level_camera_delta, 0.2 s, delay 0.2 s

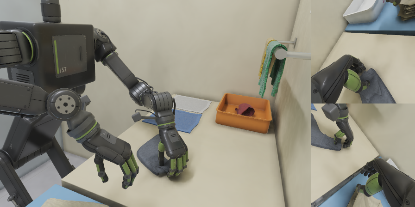R -79 365 457, 1 100 0, 100 -1 5, 34, tips 15 22 124, 21 71 125, 4 71 126, -12 72 121, -27 73 109. L 60 455 628, -9 99 13, -54 -15 83, 34, tips 15 -22 124, 21 -71 125, 4 -71 125, -13 -72 122, -27 -73 109. Base. Camera 1293, 2 34 94, 100 -5 0

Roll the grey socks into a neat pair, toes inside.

R500500500t500500500i500500500m500500500r500501500l500500500 L499499503496500497493t500496500i500504500m500504500r500504500l500504500 B500500500
